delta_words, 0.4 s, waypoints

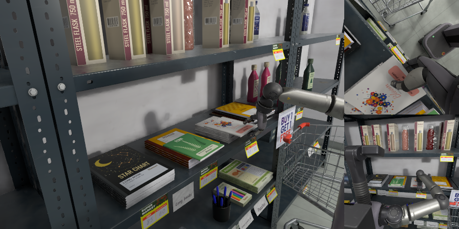R 310 405 973, -60 52 60, 37 85 -37, 27, tips 13 19 105, 17 59 105, 3 59 105, -11 60 102. Base. Camera 459, -2 32 95, 100 5 0

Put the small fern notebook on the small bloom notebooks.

R right 21 near 21 tipaway 0 open 1t500500500i500500500m500500500r500501500 B500500500
